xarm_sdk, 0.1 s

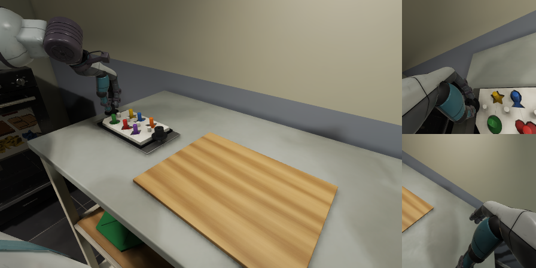R 383 -623 231, 1 0 -100, 94 -34 0, 119, tips 21 -14 152, 30 130 154, 6 130 155. L 752 222 59, 0 -1 -100, -98 -22 0, 16, tips 21 -40 153, 34 -74 154, 8 -78 154. Camera 175 -281 362, 83 24 -51, 29 -96 3
right.set_servo_cartesian([383.4, -623.3, 231.0, 179.8, -0.3, 69.9])
right.set_gripper_position(850)
right.move_thumb(21.3, -13.6, 151.9)
right.move_index(29.9, 129.6, 153.6)
right.move_middle(5.8, 130.3, 154.5)
left.set_servo_cartesian([751.7, 221.8, 59.3, -180.0, -0.3, -77.3])
left.set_gripper_position(114)
left.move_thumb(21.3, -39.7, 152.6)
left.move_index(34.0, -74.4, 154.3)
left.move_middle(8.5, -78.0, 154.0)

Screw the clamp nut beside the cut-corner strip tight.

right.set_servo_cartesian([383.1, -622.6, 231.4, 179.8, -0.4, 69.9])
right.move_thumb(21.2, -13.5, 151.9)
right.move_index(30.0, 129.5, 153.6)
right.move_middle(5.7, 130.2, 154.5)
left.set_servo_cartesian([752.3, 223.6, 61.3, -180.0, 0.1, -58.8])
left.set_gripper_position(9)
left.move_thumb(22.9, -59.7, 145.6)
left.move_index(31.8, -64.8, 151.1)
left.move_middle(8.0, -69.0, 150.1)
